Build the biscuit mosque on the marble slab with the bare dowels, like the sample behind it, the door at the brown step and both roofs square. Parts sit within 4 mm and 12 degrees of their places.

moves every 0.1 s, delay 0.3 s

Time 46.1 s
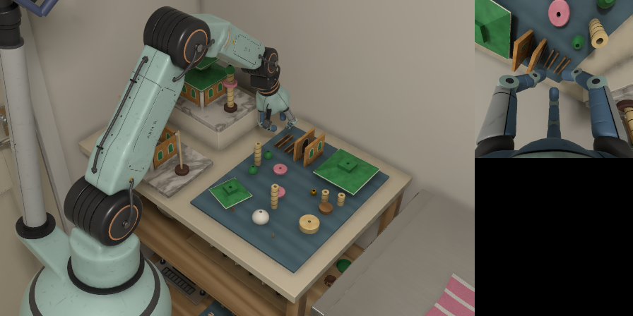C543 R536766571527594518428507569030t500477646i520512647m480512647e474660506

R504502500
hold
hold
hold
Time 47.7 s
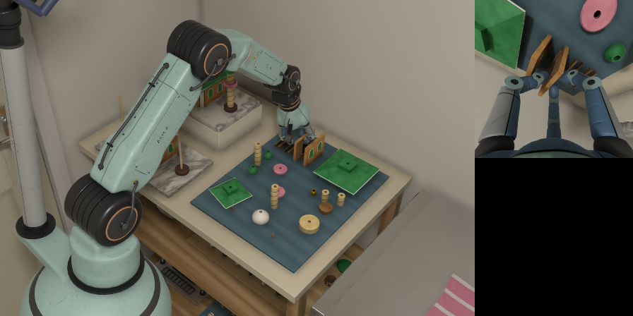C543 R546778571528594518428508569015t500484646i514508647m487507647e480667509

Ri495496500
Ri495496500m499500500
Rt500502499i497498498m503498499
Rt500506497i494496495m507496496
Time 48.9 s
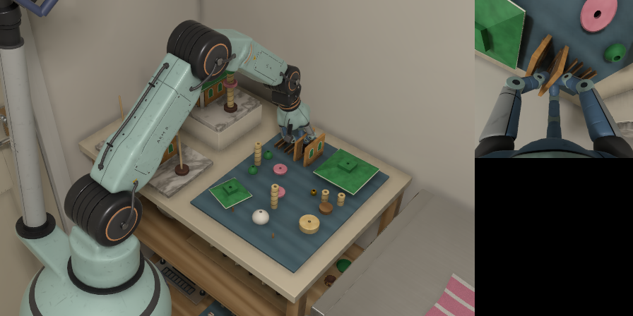C543 R546776570528594518428508569005t500484647i506505646m493505646e479665508

R465464490499514503500
R461467489499515503500
R458471489499516503500
R456474489499516503500
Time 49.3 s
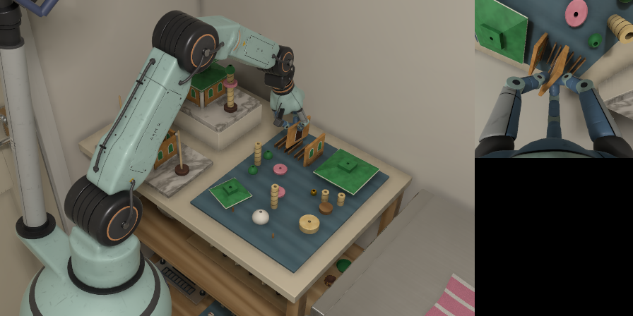C543 R537760568528595514439506579005t500484647i506505646m493505646e470655502

R454476490499517503500
R453477490499518503500
R453479491499518503500
R453482492499518502500i497496498m504496498
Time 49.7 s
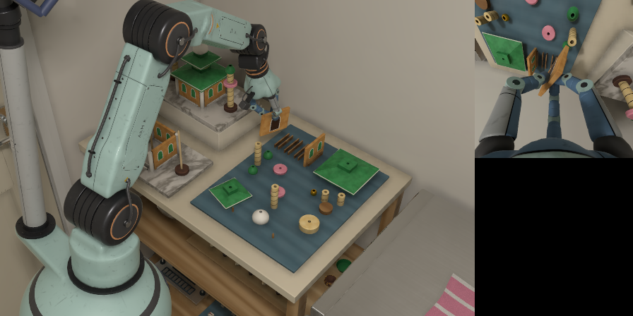C543 R518747563527596507459505591005t500484647i506505646m493505646e458646494

R452484493498518502500
R452485494498518502500
R452488495498518501500
R451490496498518501500
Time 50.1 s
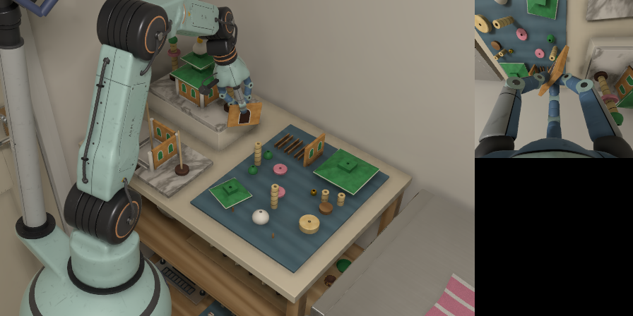C543 R498739559525597499484505599005t500484647i506505646m493505646e449641488

R450492497499518500500
R450494498499518500500
R448498500498518500500
R448502502498517500500
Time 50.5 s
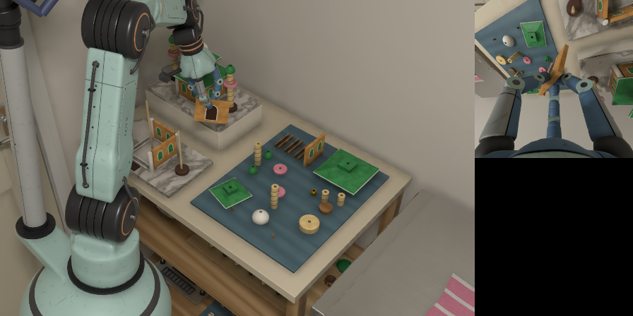C543 R477733557523597491511507599005t500484647i507504646m493505646e444639485

R448507505498517499500
R449513507498517499500
R452521509498516498500
R457527511498516498500
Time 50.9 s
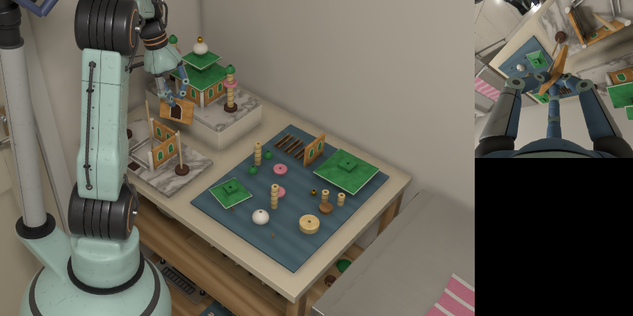C543 R455733557521596483537508593005t500484647i507504646m493505646e440640489

R467533511499514499500
R476537510499512499500
R486533507499510499500
R494526504500507499500
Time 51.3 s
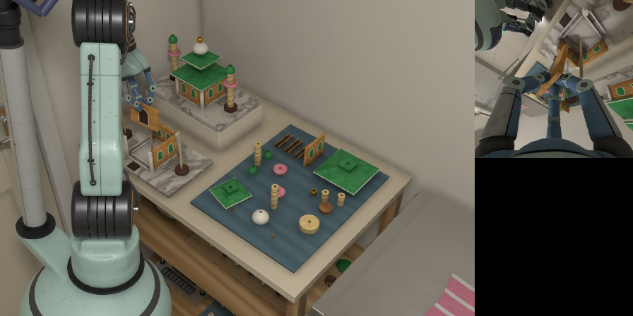C543 R435742561520595475558509581005t500484647i507504646m493505646e434645502

R498514501
R500505500
R500500499500500500500
hold
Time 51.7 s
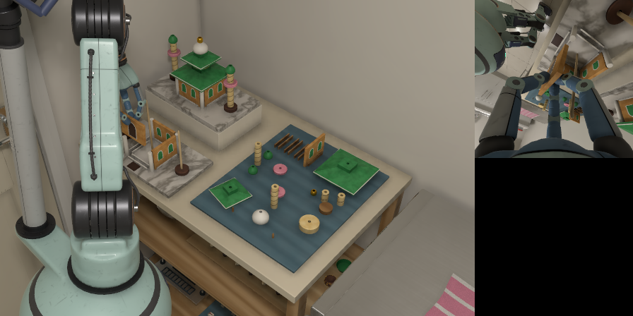C543 R430755564518594471568509572005t500484647i507504646m493505646e432650510

R500500500
R501504501500501497500m503495497
R502509502499501494500
R501515502499501496500
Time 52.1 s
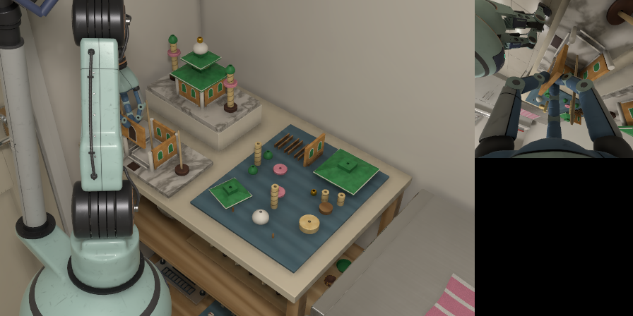C543 R430756564518594471569509572005t500484647i507504646m493505646e432650510

R500520501
R500525500
R500528500
R500526500
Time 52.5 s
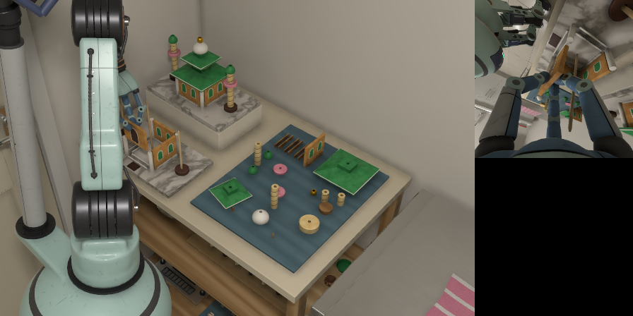C543 R430760564523593470570506571005t500484647i506504646m493504646e431653515

R500520500
R500514500
R500509500
R500507500
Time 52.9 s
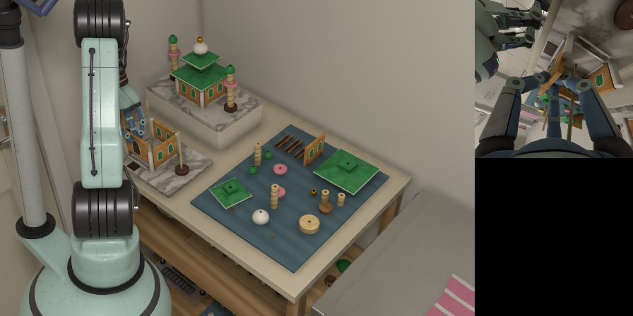C543 R430772564523593470570506571005t500484647i506504646m493504646e430658520

R500505500
hold
hold
hold
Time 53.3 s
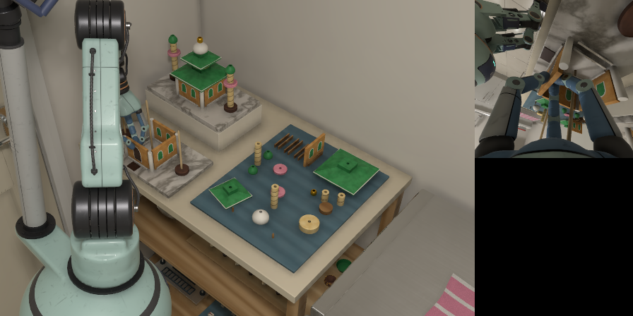C543 R430776564523593470570506571005t500484647i506504646m493504646e430659522

Rt500505498i498498499m502497499
Rt500502499i499499499m501499499
Rt500499500i501501500m499500500
R500496500t500497500i503501500m497501500
R500481500t500495500i505502500m495502500
R500463500t500490499i513507500m487507500
R500451500t500494499i511506500m490506500
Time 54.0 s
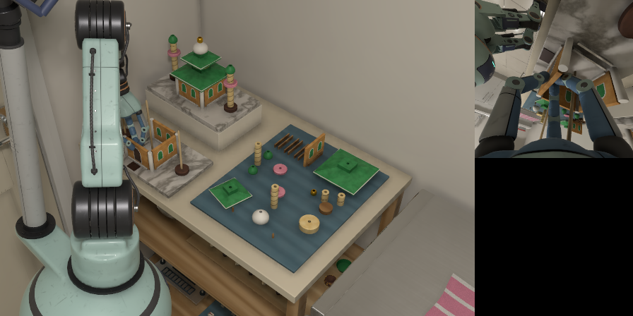C543 R431776564523593470570506571007t500483647i507505646m492505646e430659521

R501447500t500499500
R504446500500497501500
R510447500500493502500
R525455499499489503500t500501500m499500501
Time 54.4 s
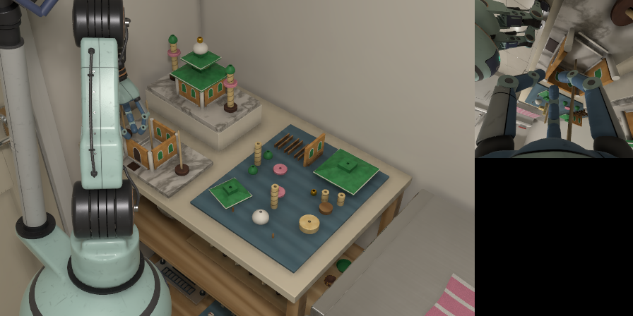C543 R431759564523593471570505571028t500475646i518510646m482510646e431651512

R540467499499486504500
R549479499499484504500
R554487499500483504500
R554494499500482504500
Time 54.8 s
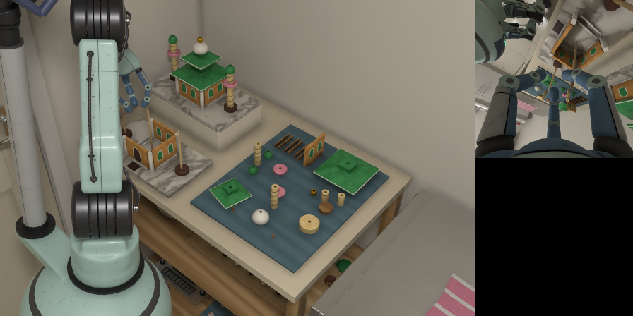C543 R438738564522594474560508580030t500477647i520512646m480511646e436645501

R554499500500482504500
R553503500500482503500
R552505500501481503500
R550507500501481503500
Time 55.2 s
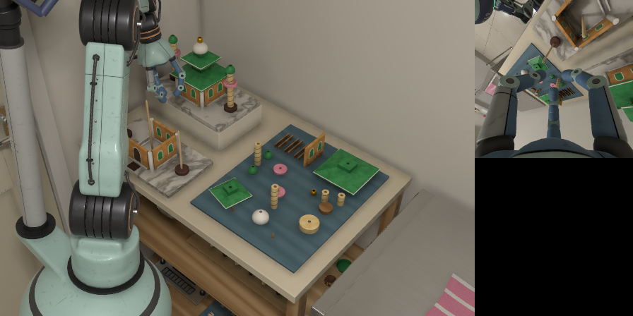C543 R461733563521596480537512592030t500477647i520512646m480511647e443643496

R549508500500482502500
R549510500500482502500
R548512501501481502500
R548513501501481501500
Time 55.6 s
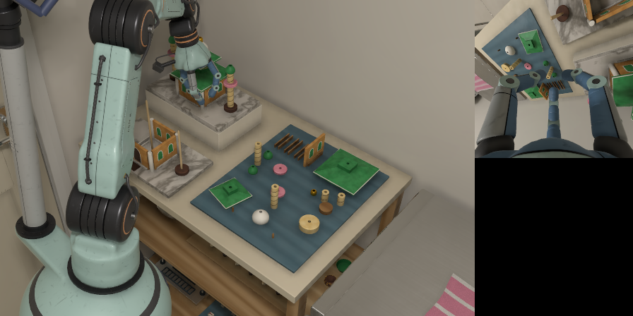C543 R483736563520597486510512599030t500477647i520512646m480511647e449644495

R547514500501482501500
R548516500501482501500
R548517501501482500500
R549519501501481500500
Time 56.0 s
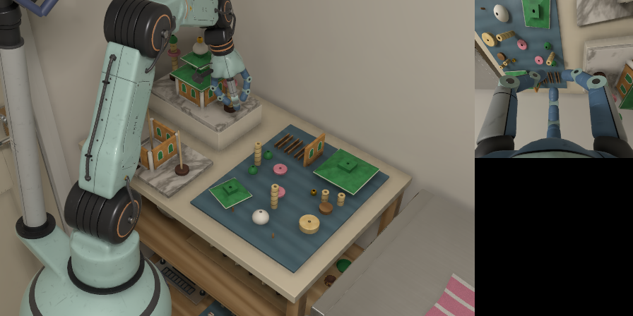C543 R504741563520598493482511598030t500477647i520512646m480511647e457647497

R549521501501481500500
R549524501501482499500
R548526501501483499500
R544529501501484499500
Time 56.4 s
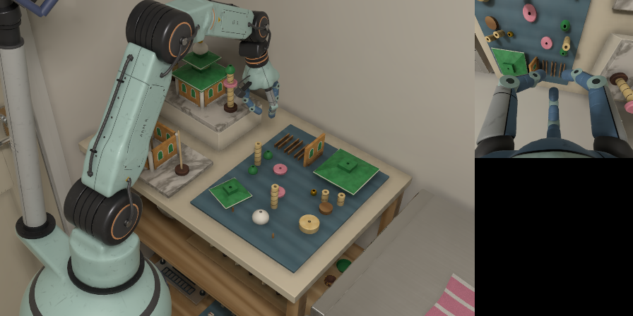C543 R526749564519598500455509589030t500477647i520512646m480511647e468653502

R538531501501485499500
R526529501501489499500
R515524500501493499500
R506514500500496499500
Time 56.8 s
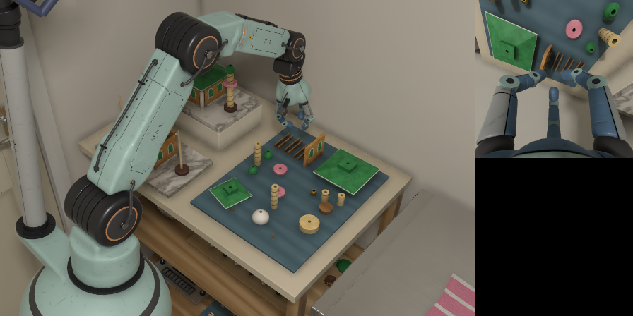C543 R546760564519598505435508575030t500477647i520512646m480511647e480664506

hold
R499501501
hold
hold
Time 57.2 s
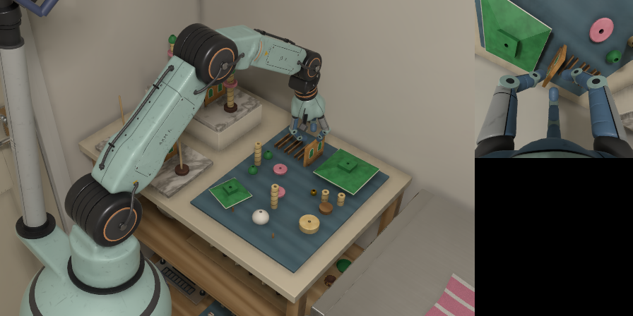C543 R552769564519598508427509568030t500477647i520512646m480511647e484668507

hold
R500510500t500505500i496498501m505497500
R499520500
R500521500t500505500i496497500m505497500
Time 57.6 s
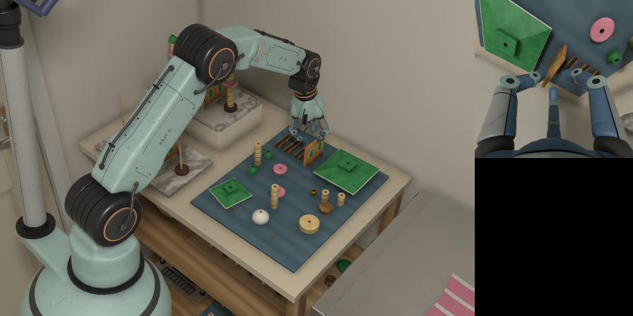C543 R552769564519598508428509568030t500477647i520512646m480511647e484668507

R500515500t500506500i495497500m505497500
R500509500t500505500i495497500m505497500
Rt500506500i495497500m506497500
Rt500500499i494497499m506497499
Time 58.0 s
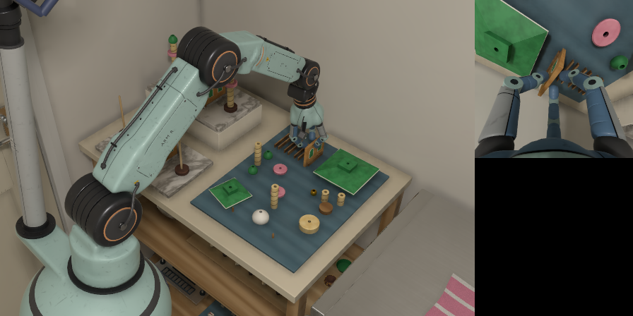C543 R552777564519598508428509569018t500483647i515509647m485508647e485671509

Rt500500499i494496499m506496499
Ri494496499m506495499
Ri495496499m501499499
Ri498498499m502498498
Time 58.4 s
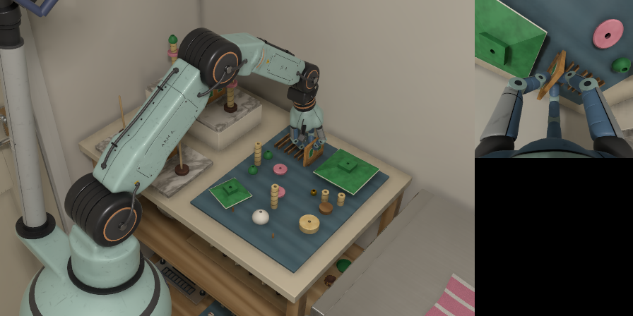C543 R552777564519598508428509568009t500484647i510506647m491506647e486671509

Rt500506497i495497496m506496496
Ri496496496
hold
Rm505496497
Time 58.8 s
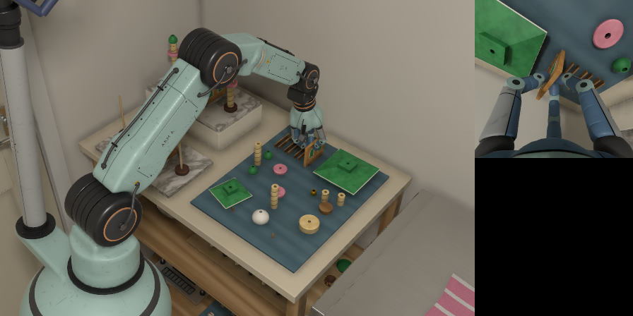C543 R552777564519598508428509568006t500484647i507505647m493505647e486671509

hold
R500497500
R500482500
R500464500m504495498
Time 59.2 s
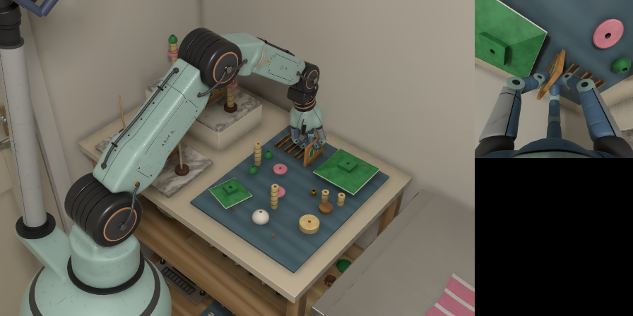C543 R552777564519598508428509568005t500485647i507505646m494505646e486671509

R500453500
R500449499
R500447500
R499448501
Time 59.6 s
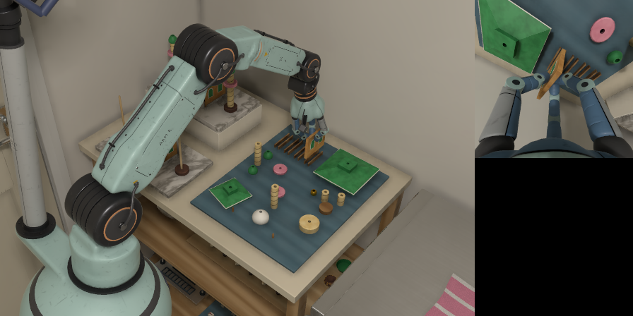C543 R552764564519598508428509568005t500484647i507505646m494505647e482666506

R492449505
R484453510
R475459516
R468465520
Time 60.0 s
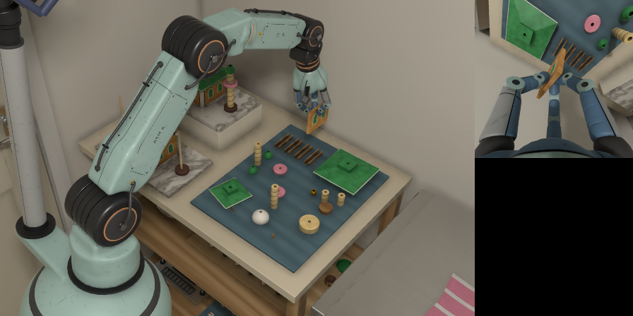C543 R550741565519598508428509568005t500484647i507505646m494504647e477659502

R462472521
R459476522
R457479522
R456482522t500506498i497496498
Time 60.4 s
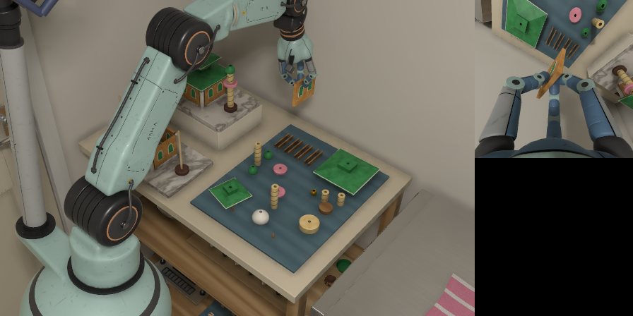C543 R537725573520598508428509568005t500484647i507505646m494504647e470655502

R454485522
R453488521
R452491519
R450494518500499501500m503495497
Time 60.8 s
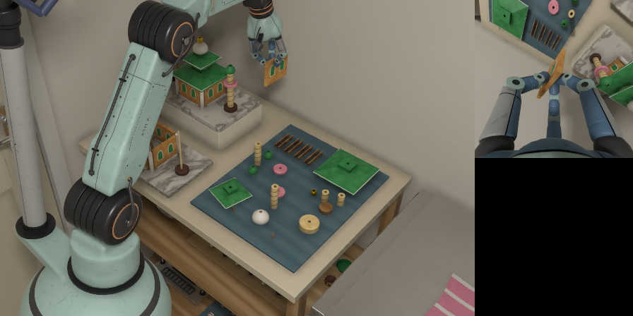C543 R518717582520598507428509568005t500484647i507504646m494504647e461652504

R450496517
R450498515
R449501513
R448504511
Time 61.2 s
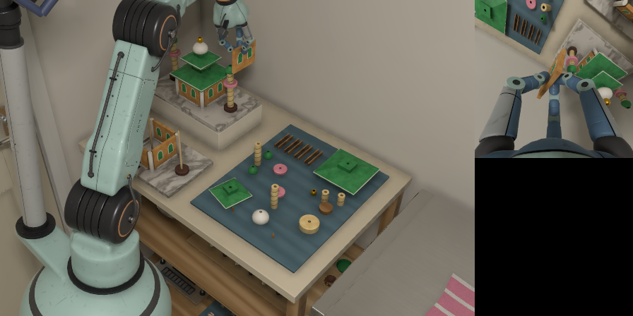C543 R497714591519598508427509568005t500484647i507504646m494504647e454650505

R449507508
R449510505
R450514502
R450517499
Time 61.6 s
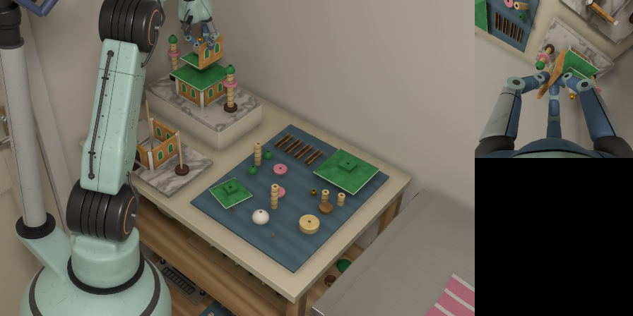C543 R474716596519598508427509568005t500484647i507504646m493504647e446649506

R452521495i498497499
R455525490
R458528486
R462530483
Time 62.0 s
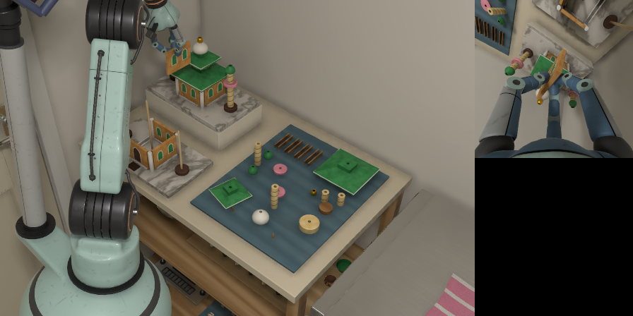C543 R453723596520598508427509568005t500484647i507504646m493504647e439648506

R467534479
R471536476500499501500
R477536476
R483535477
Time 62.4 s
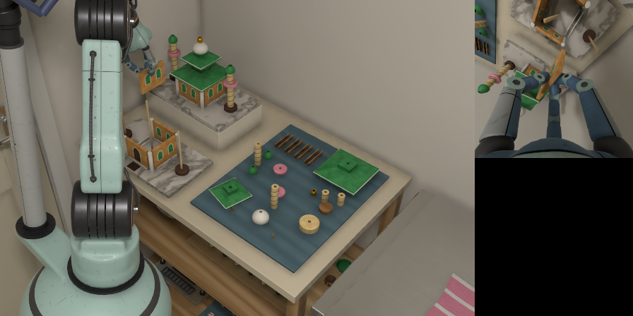C543 R436737589520598508427509568005t500484647i507504647m493504647e435646504

R489530482
R494523488500500500500
R498513494
hold
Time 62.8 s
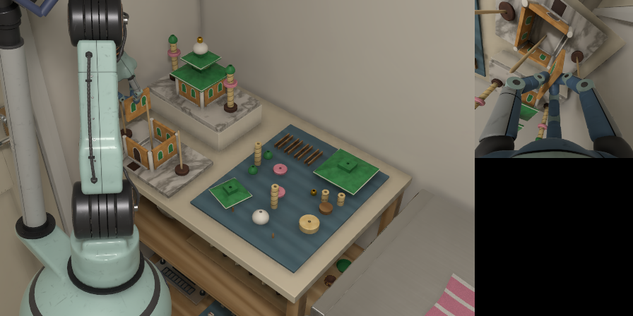C543 R428752579519598508427509567005t500484647i507504647m493504647e432646503

hold
hold
R500505501502501499500
R499510501504501499500
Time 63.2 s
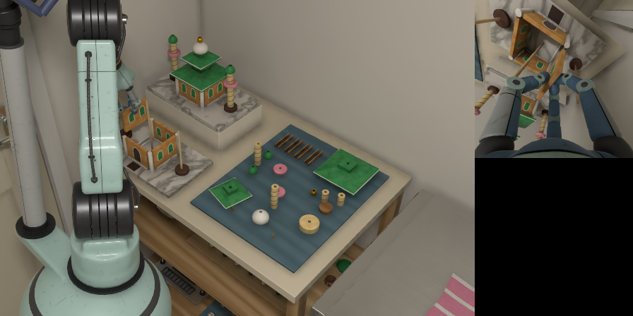C543 R427755578519598508427509568005t500484647i507504647m493504647e432646503

R499516500
R500520500
R501525500
R500528500
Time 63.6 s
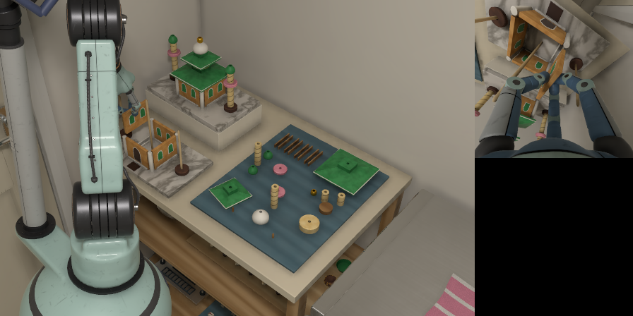C543 R427760578520597511427507568005t500484647i507504647m493504647e432647505

R500525500
R500520500
R500514500
R500510500
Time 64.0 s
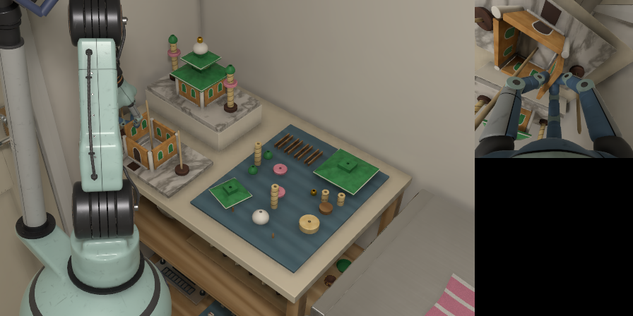C543 R427771578521597511428507569005t500484647i507504647m493504647e431650511

R500506500
R500505500
hold
hold
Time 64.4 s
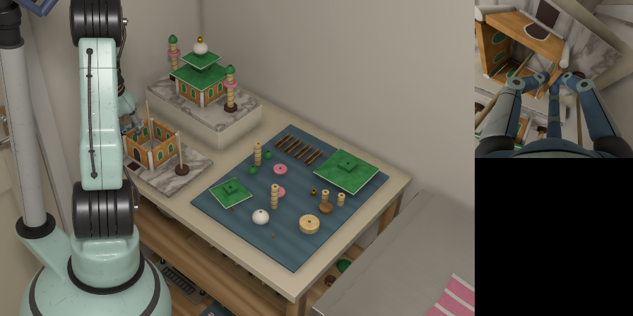C543 R427776578521597511428507569005t500484647i507504647m493504647e430652514

Rt500507497i497496498m502495498
hold
Rt500505498i498497499m502497499
Rt500502499i500499499m501499499
Rt500499500i501501500m499501500
Rt500497500i503502500m497501500
R500499500t500495500i505502500m495502500
R500494500t500483499i518509500m481510499
R500488500t500474499i526514500m474515500
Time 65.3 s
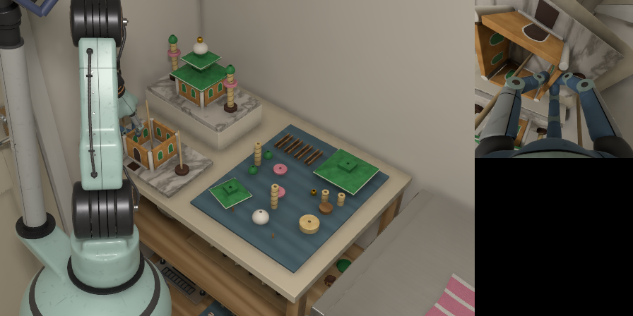C543 R427776578520597511427507568007t500483647i508505646m493505647e430653514

R500483499500500501500t500482499
R500478499499500502500t500492500i513508500
R500472498498500505500
R499467497496500507500m498501500
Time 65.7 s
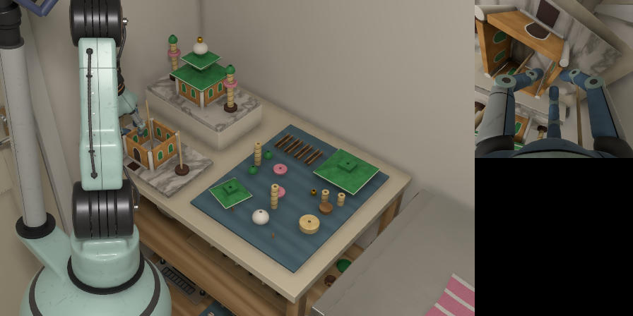C543 R427773578520597511427507568050t500462647i527515647m474516647e431651511

R499463496495500509500
R500461495495500510500
R500459496496500510500
R501460496496500509500
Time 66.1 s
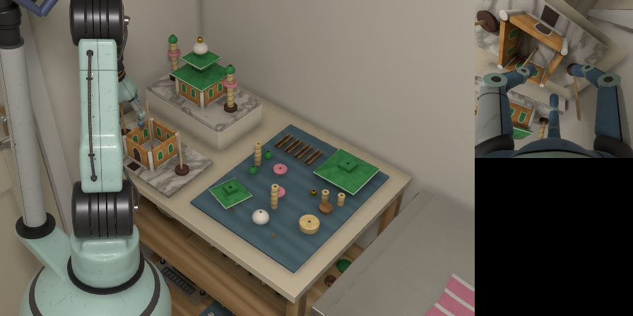C543 R426760577512599508427504568065t500459647i535520647m465520647e434646503

R508465495
R519474493
R533488490499500500500
R545501487
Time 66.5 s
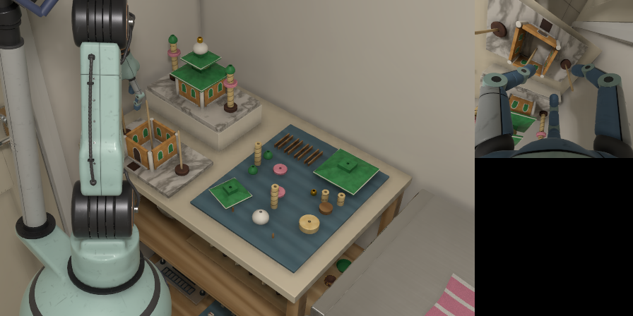C543 R426742575498600502427497568065t500459647i535520647m465520647e437642495

R550509487
R550512487
R549514488
R549515489
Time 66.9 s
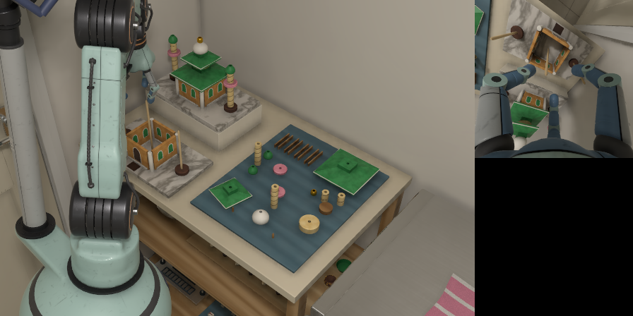C543 R442739570497600502427497568065t500459647i535520647m465520647e442640490

R549515490
R550515490499499498500
R550515490
R549515491
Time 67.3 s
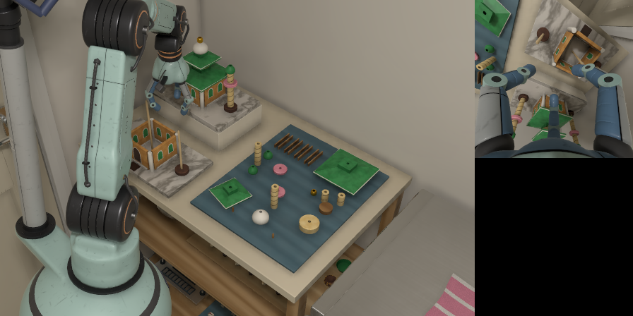C543 R463745564497600502427497568065t500459647i535520647m465520647e447641490

R549515491
R550515492
R550514492
R550514492
